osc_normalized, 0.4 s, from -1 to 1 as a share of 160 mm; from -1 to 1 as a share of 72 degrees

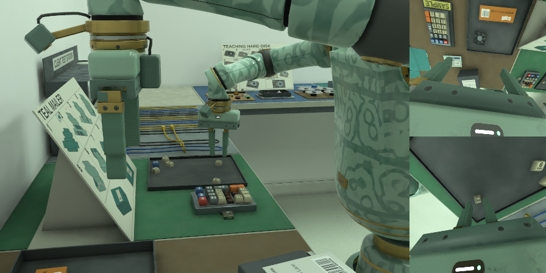R 418 -268 44, 1 1 -100, 96 -28 1, 25. L 575 385 257, 0 0 -100, 0 -100 0, 110. Base. Camera 495 866 408, -3 -96 -27, -100 3 0

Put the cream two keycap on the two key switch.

[0.000, 0.000, -0.008, 0.000, 0.000, 0.000, 0.55, 0.000, 0.000, 0.000, 0.000, 0.000, 0.000, -1.00, 0.000, 0.000, 0.000]
